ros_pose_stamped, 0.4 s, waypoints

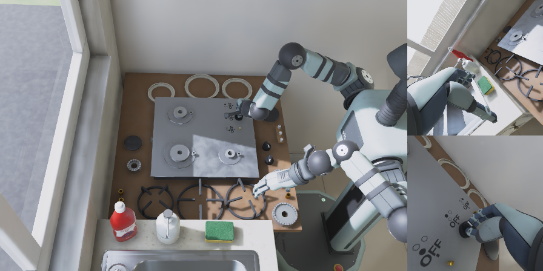R 458 -280 70, 3 -7 -100, -5 -100 7, 6, tips 12 31 104, 20 50 105, 5 50 105, -8 36 47. L 432 211 322, 0 0 -100, -100 0 0, 81, tips 13 10 103, 18 -89 104, 3 -89 105, -11 -90 102. Base. Camera 730 793 1429, -7 -58 -81, -100 3 6
right_pose: {position: {x: 0.4585, y: -0.2802, z: 0.0702}, orientation: {x: 0.999, y: -0.025, z: 0.013, w: 0.034}}
right_gripper: {position: 0.0063}
right_thumb: {thumb_x: 0.0124, thumb_y: 0.0312, thumb_z: 0.1036}
right_index: {index_x: 0.0202, index_y: 0.0500, index_z: 0.1053}
right_middle: {middle_x: 0.0051, middle_y: 0.0501, middle_z: 0.1048}
right_ring: {ring_x: -0.0084, ring_y: 0.0358, ring_z: 0.0469}
left_pose: {position: {x: 0.4315, y: 0.2109, z: 0.3217}, orientation: {x: 0.707, y: -0.707, z: 0.001, w: 0.000}}
left_gripper: {position: 0.0806}
left_thumb: {thumb_x: 0.0126, thumb_y: 0.0103, thumb_z: 0.1033}
left_index: {index_x: 0.0177, index_y: -0.0890, index_z: 0.1043}
left_middle: {middle_x: 0.0034, middle_y: -0.0895, middle_z: 0.1053}
left_ring: {ring_x: -0.0106, ring_y: -0.0901, ring_z: 0.1021}
base: {forward: 0.0000, left: 0.0000, turn_left: 0.000}

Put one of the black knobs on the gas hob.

right_pose: {position: {x: 0.4588, y: -0.2785, z: 0.0634}, orientation: {x: 0.999, y: -0.017, z: 0.008, w: 0.027}}
right_gripper: {position: 0.0000}
right_thumb: {thumb_x: 0.0128, thumb_y: 0.0354, thumb_z: 0.1018}
right_index: {index_x: 0.0197, index_y: 0.0471, index_z: 0.1044}
right_middle: {middle_x: 0.0051, middle_y: 0.0473, middle_z: 0.1039}
right_ring: {ring_x: -0.0084, ring_y: 0.0349, ring_z: 0.0476}
left_pose: {position: {x: 0.4341, y: 0.2097, z: 0.3213}, orientation: {x: 0.707, y: -0.707, z: 0.000, w: 0.000}}
base: {forward: -0.0004, left: 0.0002, turn_left: 0.000}
